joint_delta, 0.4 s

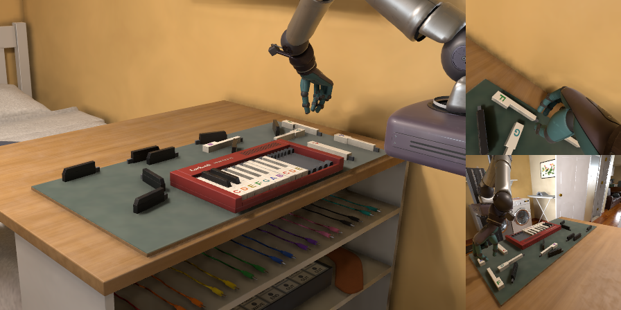R joints -6 60 -32 78 -13 42 92, 598 -241 93, -1 0 -100, -6 -100 0, 21, tips 15 29 125, 24 65 125, 6 65 125, -10 40 66, -21 39 60. Torso joints 728. Base. Camera -355 1107 496, 65 -69 -32, -72 -69 3

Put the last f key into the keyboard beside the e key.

R533531506451506503486501t500500500i499501500m500500500r500500500l501500499 B500500500
